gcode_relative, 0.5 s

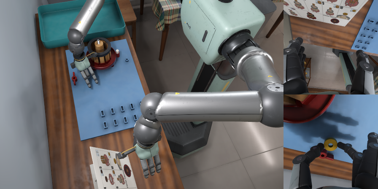R 615 -259 67, 0 0 -100, -26 97 0, 32, tips 0 -26 145, 23 91 138, 0 24 147, -23 90 139. L 533 359 346, 0 0 -100, 0 -100 0, 126, tips 0 76 145, 23 -74 147, 0 -74 147, -23 -74 147. Base. Camera 664 556 1183, -23 -44 -87, -91 40 4

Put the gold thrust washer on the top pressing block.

T1 G91 G1 X-46.4 Y-34.6 Z90.8 A0.1 B0.0 C8.3 S17.3
T1 M100 (thumb) 0.0 1.0 0.0
T1 M100 (index) 0.0 -5.0 2.3
T1 M100 (middle) 0.0 -2.7 -0.6
T1 M100 (ring) 0.0 -2.6 1.8
T2 G91 G1 X-0.2 Y-0.4 Z0.2
